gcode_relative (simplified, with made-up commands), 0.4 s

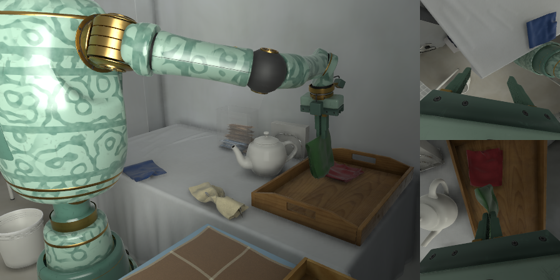R 588 -453 182, 16 1 -99, 5 -100 0, 5. L 370 392 284, 1 0 -100, -71 -71 0, 81. Base. Camera -332 -884 495, 68 66 -31, 69 -72 -5

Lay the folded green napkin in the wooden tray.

T1 G91 G1 X4.2 Y-0.1 Z-1.1 A2.2 B-0.6 C-13.5 S6.8
